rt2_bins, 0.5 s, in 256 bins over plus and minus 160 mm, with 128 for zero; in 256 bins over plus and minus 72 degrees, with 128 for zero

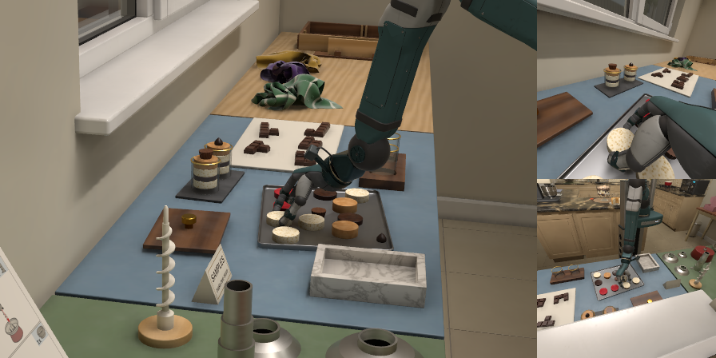R 518 -385 803, 56 10 -83, 17 -99 0, 28, tips 16 16 124, 15 74 125, 6 44 69. Camera 643 1232 1439, -6 -94 -33, -100 5 4

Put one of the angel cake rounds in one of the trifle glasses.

0 104 101 197 128 128 121 222 128 129 127 128 128 128 128 128 127
